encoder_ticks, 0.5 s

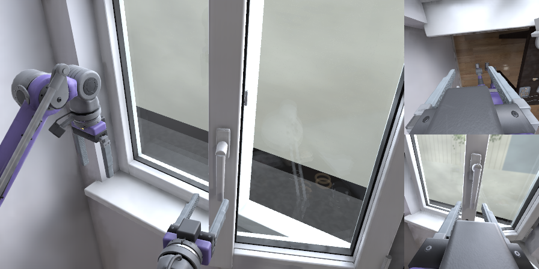R joints 18 -28 78 -81 -34 78, 457 -188 1246, 96 27 -8, 27 -96 2, 49. L joints 0 29 38 0 80 0, 483 177 1163, 0 0 -100, 0 -100 0, 80. Torso joints 230. Camera -14 -495 1777, 69 47 -55, 56 -83 -1
2249,1728,2934,1131,1663,2939,49,2048,2379,2485,2048,2959,2048,80,230

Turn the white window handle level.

2266,1754,2940,1106,1624,2965,49,2048,2381,2484,2048,2959,2048,80,230
